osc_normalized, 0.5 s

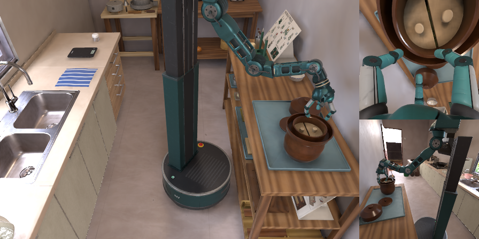R 649 66 227, 8 4 -100, -95 32 -6, 77, tips 0 -47 153, 40 23 153, -40 23 152. Base. Camera 711 -1179 1127, -44 61 -66, 82 57 -3

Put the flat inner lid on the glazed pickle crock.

[-0.344, 0.521, -0.302, -0.008, 0.005, -0.357, -0.15, 0.000, 0.000, 0.000, 0.000, 0.000, 0.000, 0.000, 0.000, 0.000, 0.000, 0.000, 0.000]
